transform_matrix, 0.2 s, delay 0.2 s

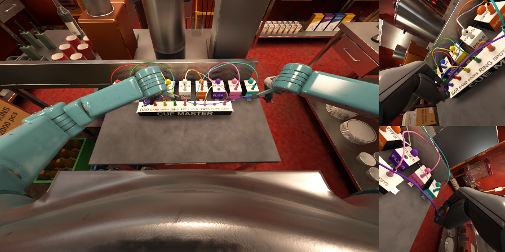R 465 -347 173, -5 -32 -95, 99 -16 0, 2, tips 15 36 124, 16 60 125, 7 45 64. L 455 168 171, -6 31 -95, -98 -19 0, 2, tips 15 -34 124, 16 -58 125, 7 -45 63. Base. Head 0 62. Camera 93 0 611, 47 0 -88, 0 -100 0
right matrix: 0.148 0.988 -0.050 0.465 0.934 -0.156 -0.323 -0.347 -0.326 0.001 -0.945 0.173; gripper: 0.002; thumb: 0.015 0.036 0.124; index: 0.016 0.060 0.125; middle: 0.007 0.045 0.064
left matrix: 0.178 -0.982 -0.059 0.455 -0.930 -0.187 0.315 0.168 -0.320 -0.002 -0.947 0.171; gripper: 0.002; thumb: 0.015 -0.034 0.124; index: 0.016 -0.058 0.125; middle: 0.007 -0.045 0.063
base: 0.000 0.000 0.000
head: -0.001 1.084

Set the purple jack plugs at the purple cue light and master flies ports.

right matrix: 0.274 0.962 -0.016 0.496 0.960 -0.274 -0.056 -0.340 -0.058 0.000 -0.998 0.218; gripper: 0.000; thumb: 0.015 0.040 0.123; index: 0.017 0.055 0.124; middle: 0.006 0.045 0.065
left matrix: 0.303 -0.953 -0.017 0.488 -0.951 -0.304 0.053 0.127 -0.056 0.000 -0.998 0.218; gripper: 0.000; thumb: 0.015 -0.038 0.123; index: 0.016 -0.054 0.124; middle: 0.007 -0.045 0.065
head: -0.001 1.081
